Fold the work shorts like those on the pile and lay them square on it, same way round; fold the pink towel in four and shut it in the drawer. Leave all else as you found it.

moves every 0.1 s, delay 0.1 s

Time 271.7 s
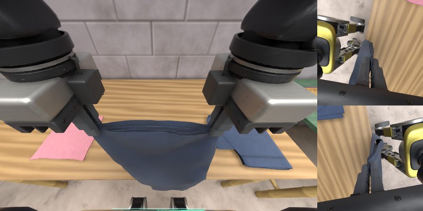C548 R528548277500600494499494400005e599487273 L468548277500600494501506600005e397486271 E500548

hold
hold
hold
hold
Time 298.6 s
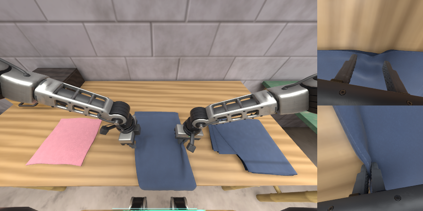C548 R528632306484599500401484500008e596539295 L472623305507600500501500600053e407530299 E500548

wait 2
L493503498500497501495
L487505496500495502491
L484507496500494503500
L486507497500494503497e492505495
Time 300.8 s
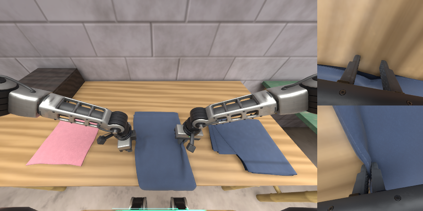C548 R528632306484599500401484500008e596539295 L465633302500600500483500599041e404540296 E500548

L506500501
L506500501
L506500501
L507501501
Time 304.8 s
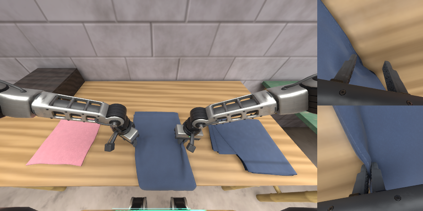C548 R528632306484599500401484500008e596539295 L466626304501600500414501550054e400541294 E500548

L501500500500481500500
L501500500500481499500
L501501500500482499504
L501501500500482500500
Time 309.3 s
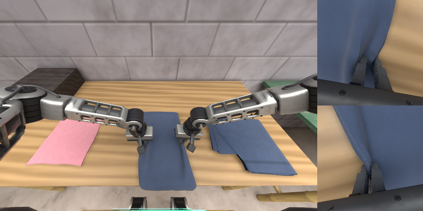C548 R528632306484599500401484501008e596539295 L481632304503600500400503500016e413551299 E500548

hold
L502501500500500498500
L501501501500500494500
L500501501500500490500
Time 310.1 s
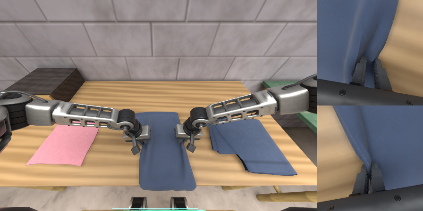C548 R528632306484599500401484500008e596539295 L482632305522598500402522500016e405552294 E500548

L499502500500500502500
L498502500500500504505e504497504
L497502500499500504500e506496505
L497503500499500504504
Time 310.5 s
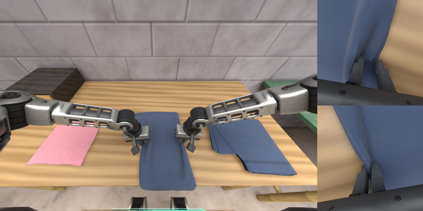C548 R528632306484599500401484501008e596539295 L482632304520598500402520501024e405552294 E500548

L496502500500500504500
L496502501500500504505
L497502501500500503500
L498502501500500503504
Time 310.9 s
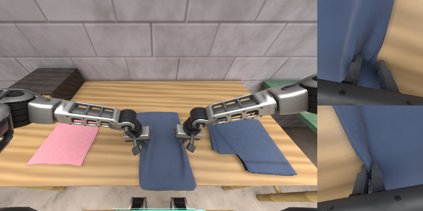C548 R528632306484599500401484501008e596539295 L481632304515599500401515501032e407551295 E500548

L497502501
L496502501500500502504
L495501501500500502500
L495502501500500502505
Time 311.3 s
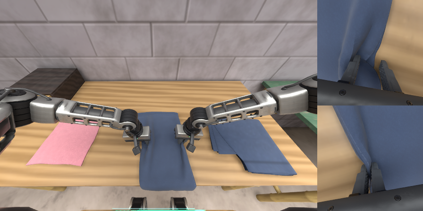C548 R528632306484599500401484501008e596539295 L481633304512599500401512501039e407551296 E500548

L496501500500500502500
L496502500500500502504
L497501500
L497501500500500501500
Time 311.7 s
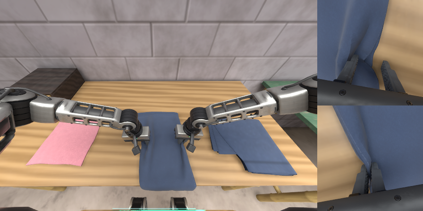C548 R528632306484599500401484501008e596539295 L479633304510599500401510501047e407550296 E500548

hold
hold
hold
L501502501500500501497
L502503501500500502493
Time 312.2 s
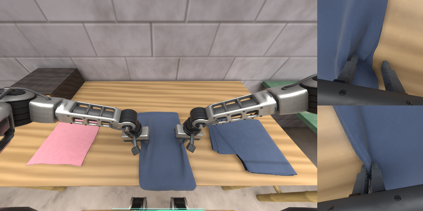C548 R528632306484599500401484501008e596539295 L479633304509600500400509501048e407550296 E500548

L503503500
L502504500499500500496
L502504500499500499500
L502504500500500499496
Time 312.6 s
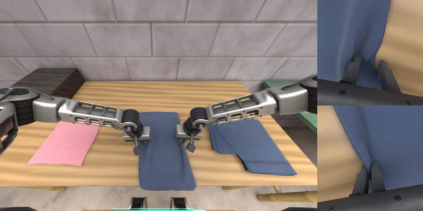C548 R528632306484599500401484501008e596539295 L479633305508600500400508501036e409551297 E500548

L503504500500500499500
L503504500500500499496
L504504500500500498500
L503504500500500498495
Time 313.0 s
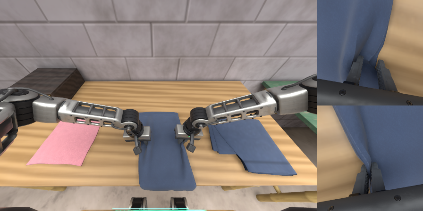C548 R528632306484599500401484501008e596539295 L480633305510600500400510501029e409551296 E500548

L504504500500500497500
L504504500500500497496
L505504500500500496500
L504504501499500496500
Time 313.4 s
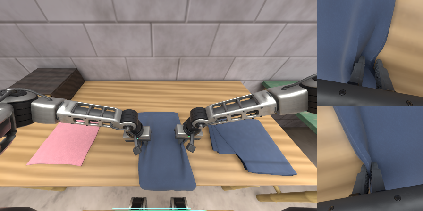C548 R528632306484599500401484501008e596539295 L481633305513599500401513501021e408551296 E500548

hold
L504504500500500498500
hold
hold
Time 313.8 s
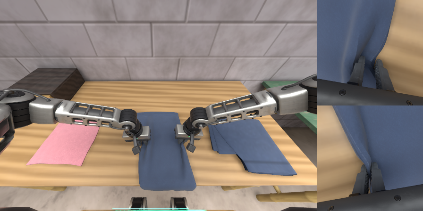C548 R528632306484599500401484501008e596539295 L481633305515599500401515500022e407551295 E500548

L504504500500500497494
L505503500500500496490
L505503500500500495500
L503503500500500496497
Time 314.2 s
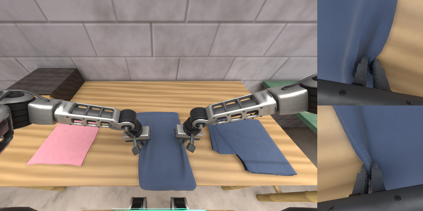C548 R528632306484599500401484501008e596539295 L482633305517599500401517500012e406552295 E500548

L503503500500500496500
L503503500500500497497
L503503500
L502503500499500499503
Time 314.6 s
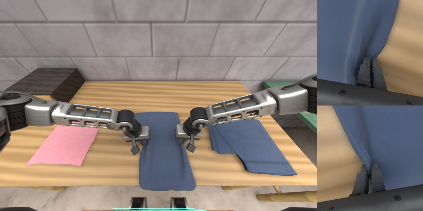C548 R528632306484599500401484501008e596539295 L483633305522598500402522500004e405552294 E500548

hold
L501503500500500500500
hold
hold
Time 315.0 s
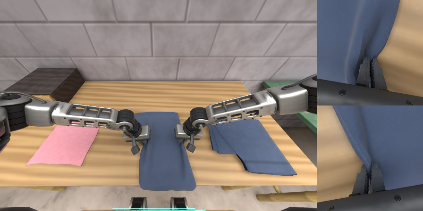C548 R528632306484599500401484501008e596539295 L483633305523597500403523500005e405552294 E500548

R500500501 L500500501
hold
hold
hold
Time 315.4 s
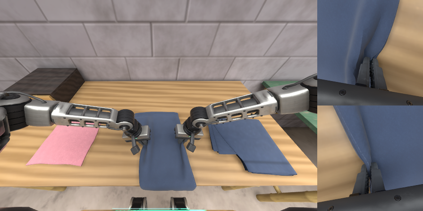C548 R528632306484599500401484501007e596538295 L483632305522597500403522500005e404552293 E500548

hold
L500502500500500503495
L500503500500500505500
L498502500500500505500
L496503500
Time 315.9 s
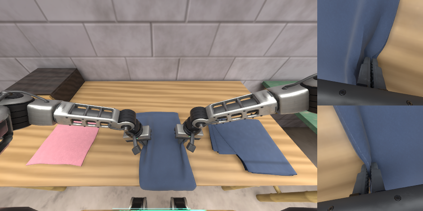C548 R528632306484599500401484501007e596538295 L483632305519598500402519501003e406552295 E500548

L494503500
L492503500500500501500
L490503500
L488502500499500502500
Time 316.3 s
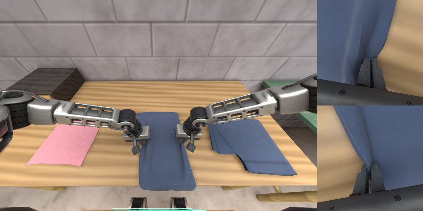C548 R528632306484599500401484501007e596539295 L481633305517599500401517501003e406552294 E500548

L487502500
L487503500
L488503500500500501500
L488502500
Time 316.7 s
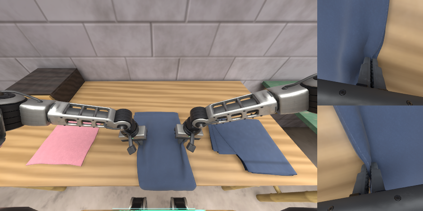C548 R528632306484599500401484501007e596539295 L477633305516599500401516501003e402551293 E500548

L489502500500500502500
L491502500500499502510
L493502500500499503507
L494501501500500503507
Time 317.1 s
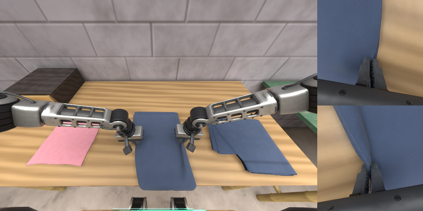C548 R528632306484599500401484501007e596538295 L473633305514599500401514501013e400550291 E500548

L495499501500500504500
L496497501500501504506
L499492500500507505500
L501487500501514506507
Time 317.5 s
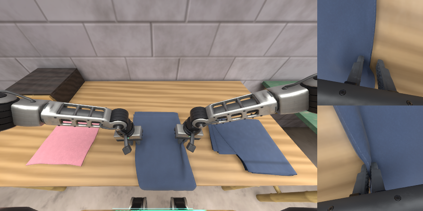C548 R528632306484599500401484501007e596538295 L471632305509600500400509501026e401549292 E500548

L503484500501517506500e511486512
L503486500500518506504
L503491500500518504500
L502497500500518501504
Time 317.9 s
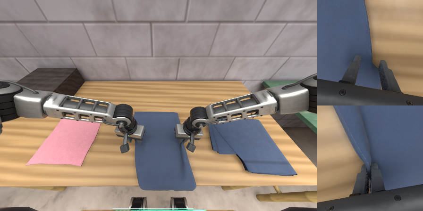C548 R528632306484599500401484501007e596538295 L472626305501600500403501524037e405544296 E500548

L502499500500518500500
L502500500500517500504
L502500500500517500500
L502500500500517500505
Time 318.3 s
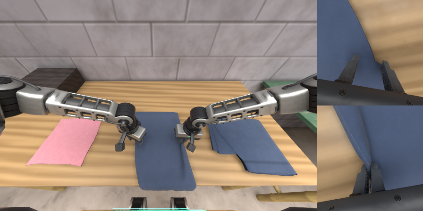C548 R528632306484599500401484501007e596538295 L473625305500600500412500548045e406543297 E500548

L502500501500518500500
L502500501500518500504
L502500500500517500500e503494503
R500502500 L502500500500517500504
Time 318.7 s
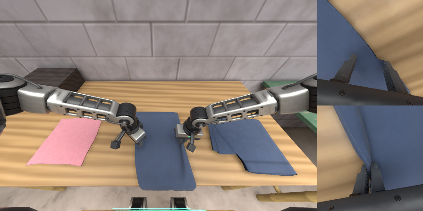C548 R528632306484599500401484500007e596538295 L473625305500600500428500569054e407542298 E500548

L502500500500518500500
L501500500500518500504
L501500500500517500500
L501500501500517500504
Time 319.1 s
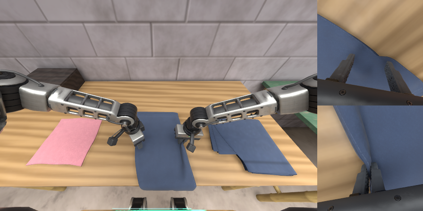C548 R528632306484599500401484500007e596539295 L474625305500600501448500586062e409540299 E500548

L501500501499517500500
L501500500499518500504
L501500500500518500500
L501500500500517500505
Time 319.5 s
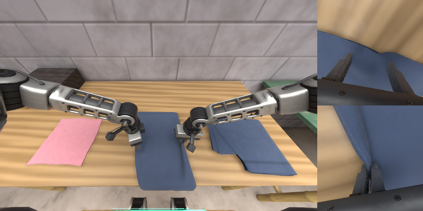C548 R528632306484599500401484501007e596539295 L475625305500600500472500596070e410539300 E500548

L500500500500517500500e502494502
L500500501500516500500
L500500501500510500500
L500501500500504500500
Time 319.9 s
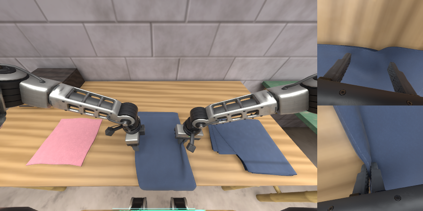C548 R528632306484599500401484501007e596539295 L475625305500600500497500600075e411537301 E500548

hold
hold
L502506500
L503511500
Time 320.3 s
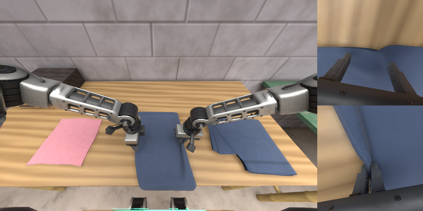C548 R528632306484599500401484501007e596539295 L475625305500600500501500600075e411537301 E500548

L502514500
L500514500
L500512500
L500509501
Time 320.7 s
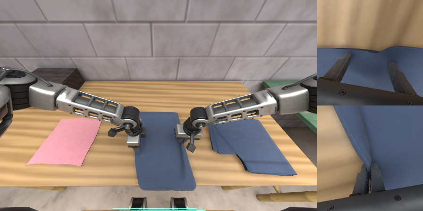C548 R528632306484599500401484501007e596539295 L475630305500600500501500600075e412540301 E500548

L501506501
L500505500
hold
L500504500500500500492
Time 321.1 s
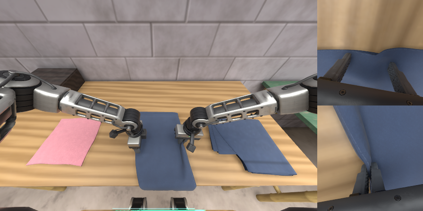C548 R528632306484599500401484501007e596539295 L476633305500600500501500600075e413542301 E500548

hold
hold
hold
L499504500500500500493
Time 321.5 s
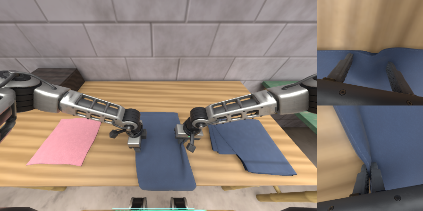C548 R528632306484599500401484501007e596539295 L476633305500600500501500600068e413542301 E500548

hold
L499504500500499500492
hold
L499504500500500500493
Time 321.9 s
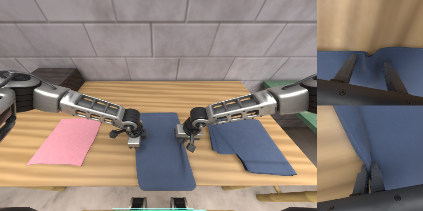C548 R528632306484599500401484501007e596539295 L476633305500600500501500600054e413542301 E500548

hold
L499504500499500501493
hold
L499504500500500500492
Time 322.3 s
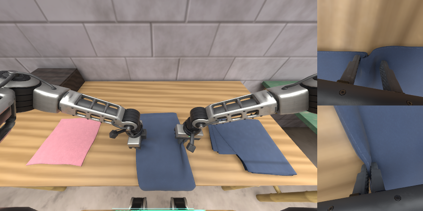C548 R528632306484599500401484501007e596539295 L476633305500600500501500600041e413542301 E500548

L498504500500500500500
L498504500500500500493
hold
L499504500499500501492
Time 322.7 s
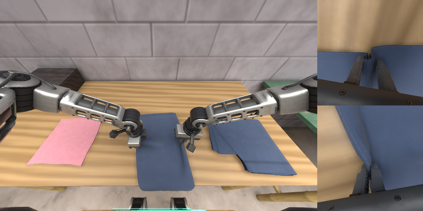C548 R528632306484599500401484501007e596539295 L476633305501600501501499600027e413542301 E500548

hold
L498504499500500500492
hold
L498504499499499501493
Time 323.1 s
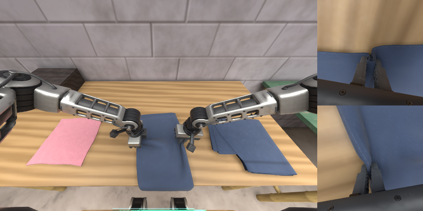C548 R528632306484599500401484501007e596539295 L476632305500600501501499600015e413542301 E500548

L498504499499499501500
L498505500499500501494
L498504500499500500494
L498504500500500500494
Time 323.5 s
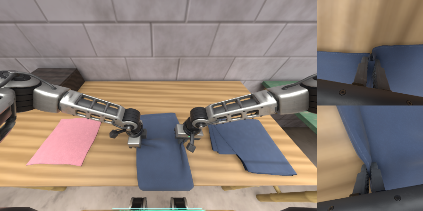C548 R528632306484599500401484501007e596539295 L476632305500600500501500600011e413542301 E500548

hold
hold
hold
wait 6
R500498500 L498501500
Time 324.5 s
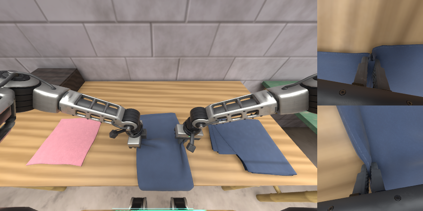C548 R528632306484599500401484501007e596539295 L476632305501600501501499600011e413542301 E500548

R500494500 L498498500
R500491501 L498496500
R500490501 L499494500
R500490500 L499492500
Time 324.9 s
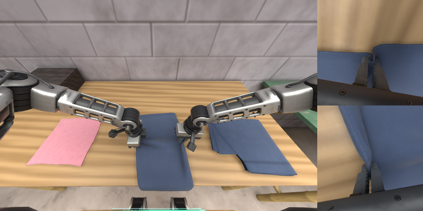C548 R528629306484599500401484501006e597537294 L475631305500600501501499600010e412541301 E500548

R500490500 L499492500
R500490500 L499492500
R500490500 L500493500
L500496500
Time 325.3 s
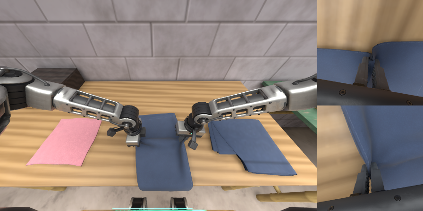C548 R528625306484599500401484501006e598535294 L475628304500600501501499600010e411539301 E500548

R500498501
hold
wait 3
L500501500500500500510
L500503500500500500513
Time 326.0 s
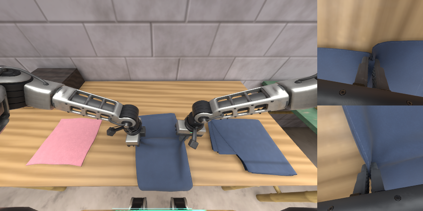C548 R528624306484599500401484501006e598534294 L475627304500600500501500600010e411539301 E500548

hold
L500502500499500500511
hold
L499500500500500500505
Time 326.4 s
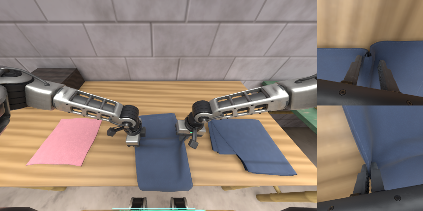C548 R528624306484599500401484501006e599534294 L475628305500600500500500600034e411539301 E500548

L494496500500498496500
L486492500500497493506e475491487
L477487500500496491500
L471484500500496490505
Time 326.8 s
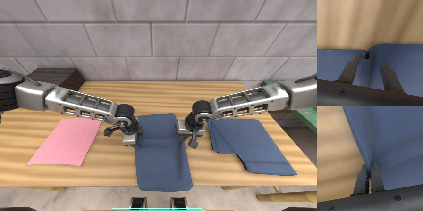C548 R528624306484599500401484501006e598534294 L472626305505600500498500600045e406538298 E500548

L472486500499496490500
L478490500499496491500
L486494499496491493500
L492498499493486494503
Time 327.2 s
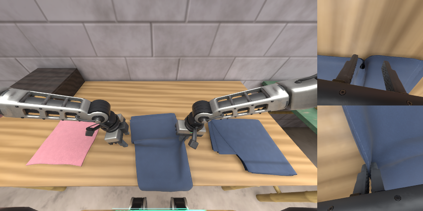C548 R528624306484599500401484501006e599534294 L462620305520598500492502600050e390534285 E500548

L496500499492484495500
L496500499492484495500
L496500499492484495500
L497500500491483495503
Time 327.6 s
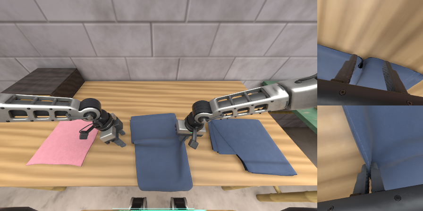C548 R528624306484599500401484501006e598534294 L459620304528596495471514595053e385535280 E500548

L497500500491484495500
L497500499492484495500
L497500499492484495500
L498500500492484495503e495499493
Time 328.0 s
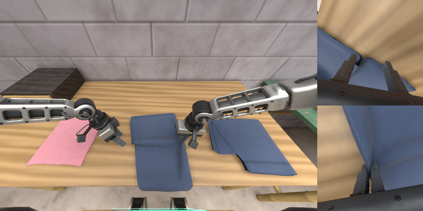C548 R528624306484599500401484501006e598534294 L458620304537592490451528583056e382536276 E500548

L498500500492484494500
L499500500492483494500
L499500500492483495500
L499501500492484495503
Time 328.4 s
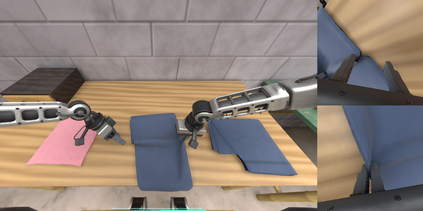C548 R528623306484599500401484501006e599534294 L457619304547588490436542564059e380536272 E500548

R500500500 L499501501492484495500
L499501500491484495500
L500501500491484494500
L500501501492484494503
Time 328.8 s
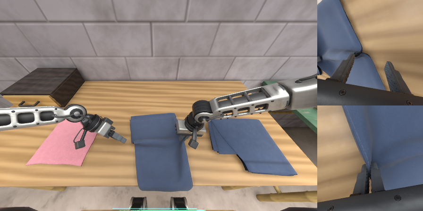C548 R528623306484599500401484501006e599534294 L456620304555583491426553542062e378537269 E500548

L500502501492484495500
L501502501492484495500
L501502501492484495500
L501502501493485495500
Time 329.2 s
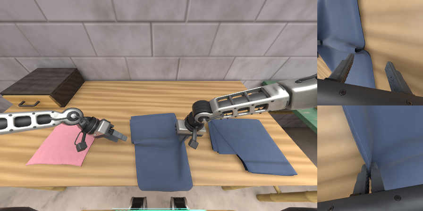C548 R528623306484599500401484501006e599534294 L457620304563577496424563516065e377539266 E500548

L500502500495490497500
L500501500
L500500500
hold
